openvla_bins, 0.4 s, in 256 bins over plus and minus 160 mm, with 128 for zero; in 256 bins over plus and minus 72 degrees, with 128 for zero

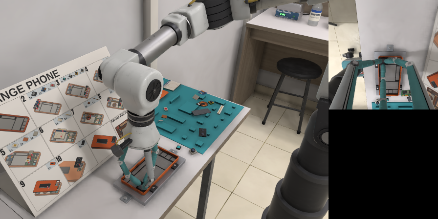R -56 189 758, -2 83 56, -42 -52 74, 9, tips 0 -11 199, 9 5 199, -9 5 199. Base. Camera 626, 3 -83 -56

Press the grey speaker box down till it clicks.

128 141 137 128 128 128 14 128 128 128 128 128 128 128 128 128 128 128 128
